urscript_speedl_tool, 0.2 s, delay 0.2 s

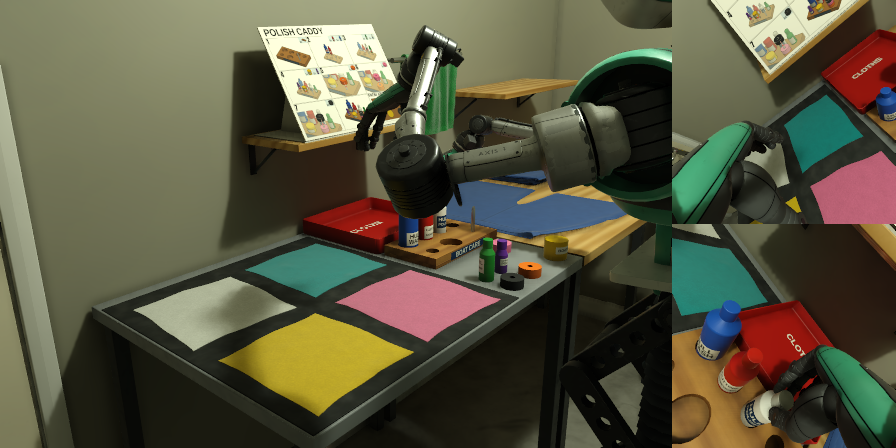R 261 440 1586, 0 100 0, -95 0 31, 15, tips 15 30 124, 21 60 126, 4 61 125, -12 54 122, -27 56 110. L 107 229 1217, 0 100 0, 74 0 -67, 96, tips 15 12 123, 21 -106 124, 4 -106 125, -13 -107 122, -28 -104 102. Base. Camera 1365, -1 30 95, 100 3 0

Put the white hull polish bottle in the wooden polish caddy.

speedl(in_tool([0.000, 0.000, 0.000, 0.00, 0.00, 0.00]), a=5) # right
rq_move(255) # right
set_thumb([0.000, 0.000, 0.000]) # right
set_index([0.000, 0.000, 0.000]) # right
set_middle([0.000, 0.000, 0.000]) # right
set_ring([0.000, 0.000, 0.000]) # right
set_little([0.000, 0.000, 0.000]) # right
speedl(in_tool([0.000, 0.000, 0.000, 0.00, 0.00, 0.00]), a=5) # left
rq_move(0) # left
set_thumb([0.000, 0.000, 0.000]) # left
set_index([0.000, 0.000, 0.000]) # left
set_middle([0.000, 0.000, 0.000]) # left
set_ring([0.000, 0.000, 0.000]) # left
set_little([0.000, 0.000, 0.000]) # left
set_base([0.000, 0.000, 0.00])
